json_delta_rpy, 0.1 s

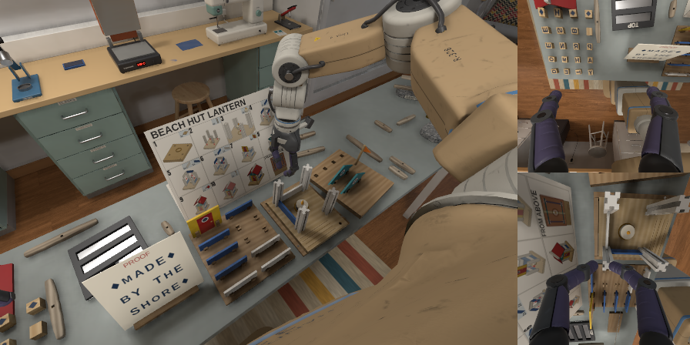R 409 -396 164, -2 0 -100, -100 8 2, 16, tips 0 -17 146, 0 15 146. L 345 222 345, 0 0 -100, 0 -100 0, 126, tips 0 75 146, 0 -74 147. Base. Head -38 48. Camera 78 -49 678, 52 -41 -75, -62 -79 0

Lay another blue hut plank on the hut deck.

{"right": {"position": {"x": 7.3, "y": 19.0, "z": -4.0}, "rotation": {"roll": 0.0, "pitch": -0.3, "yaw": 0.0}, "grip": 0.13}}
